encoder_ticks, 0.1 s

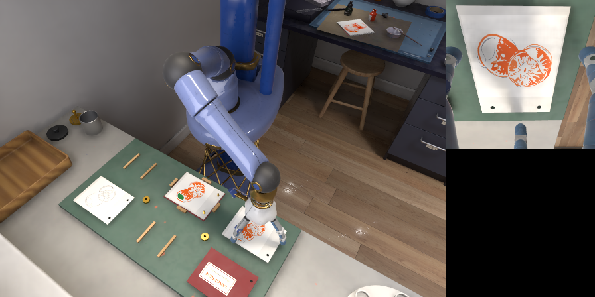R joints 3 57 54 96 127 -56 114, 476 271 56, -2 2 -100, -71 70 2, 142, tips 0 -82 147, 71 41 147, -71 41 146. Torso joints 523. Base. Camera 965 325 949, -63 -21 -75, -33 95 0
2087,2697,2657,3137,3498,1411,3341,142,0,-82,147,71,41,147,-71,41,146,523,0,0,2048

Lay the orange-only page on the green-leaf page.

2084,2697,2654,3139,3494,1417,3345,142,0,-81,147,71,41,147,-71,41,147,523,0,0,2048
